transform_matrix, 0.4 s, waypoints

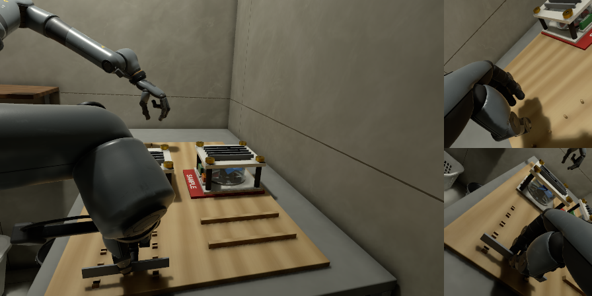R 457 -217 868, 0 8 -100, -4 100 8, 0, tips 16 40 123, 24 55 124, 6 54 124, -13 40 61. L 508 417 970, 0 0 -100, -99 17 0, 30, tips 17 -23 123, 26 -70 125, 6 -70 125, -13 -40 67. Base. Camera 500 -567 1171, 26 92 -31, 97 -25 7
right matrix: -0.999 -0.037 0.001 0.457 -0.037 0.996 0.077 -0.217 -0.004 0.077 -0.997 0.868; gripper: 0.000; thumb: 0.016 0.040 0.123; index: 0.024 0.055 0.124; middle: 0.006 0.054 0.124; ring: -0.013 0.040 0.061
left matrix: -0.172 -0.985 0.000 0.508 -0.985 0.172 -0.004 0.417 0.004 0.000 -1.000 0.970; gripper: 0.030; thumb: 0.017 -0.023 0.123; index: 0.026 -0.070 0.125; middle: 0.006 -0.070 0.125; ring: -0.013 -0.040 0.067
base: 0.000 0.000 0.000

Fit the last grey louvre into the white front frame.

right matrix: -0.999 -0.037 -0.001 0.458 -0.037 0.996 0.076 -0.160 -0.002 0.076 -0.997 0.928; thumb: 0.020 0.064 0.113; index: 0.023 0.044 0.120; middle: 0.006 0.043 0.119; ring: -0.013 0.041 0.057
left matrix: -0.172 -0.985 0.000 0.508 -0.985 0.172 -0.004 0.417 0.004 -0.001 -1.000 0.971
